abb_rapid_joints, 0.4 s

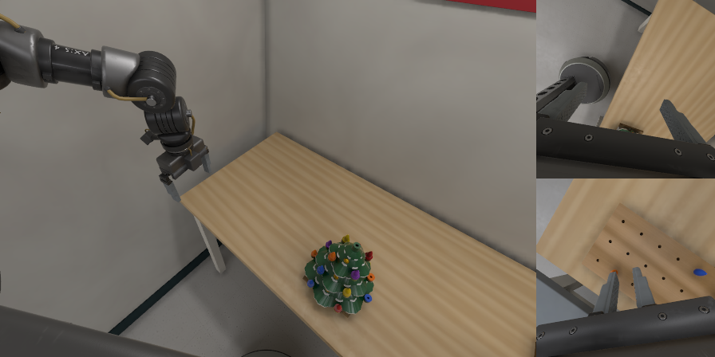R joints 40 83 -109 61 -32 40 -26, 156 -703 83, -9 34 -94, 96 27 0, 22. L joints 114 38 -126 110 -64 11 49, 501 300 338, 0 0 -100, 94 -34 0, 110. Torso joints 939. Base. Camera 128 15 814, 66 13 -74, 19 -98 0
T_ROB_R: MoveAbsJ [40.2,82.7,-109.1,61.3,-32.3,40.0,-26.4], vmax, fine, tool0;
T_ROB_R: g_MoveTo 22.3;
T_ROB_L: MoveAbsJ [114.0,37.8,-126.0,109.8,-64.2,10.9,48.5], vmax, fine, tool0;
T_ROB_L: g_MoveTo 110.0;
Set_torso [938.7];
Set_base [0.0,0.0,0.0];

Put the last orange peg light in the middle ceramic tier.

T_ROB_R: MoveAbsJ [34.0,82.3,-109.4,60.6,-24.2,40.8,-23.3], vmax, fine, tool0;
Set_base [0.1,0.0,0.0];
